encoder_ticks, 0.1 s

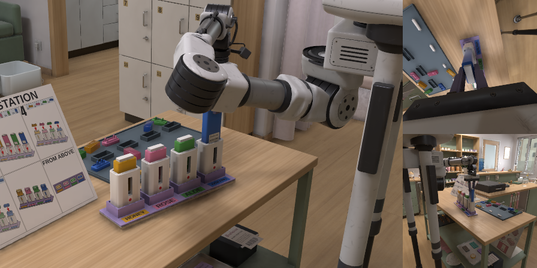R joints -64 102 68 138 -115 -95 34, 530 -44 211, 0 0 -100, -93 38 0, 21. Torso joints 667. Base. Camera 18 1185 702, 37 -84 -39, -91 -42 5
1323,3211,2818,3620,745,963,2438,21,667,0,0,2048

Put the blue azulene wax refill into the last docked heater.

1319,3188,2881,3646,804,998,2434,0,668,0,0,2048
